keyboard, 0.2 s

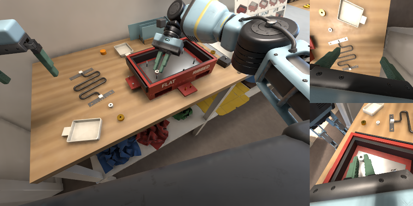R 15 334 403, -37 67 -64, -87 -1 49, 15. L -336 231 253, -1 100 0, -97 -1 -24, 110. Base. Head -14 55. Camera 422, 0 82 57, 100 0 0

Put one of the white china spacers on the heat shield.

R> f5 x15
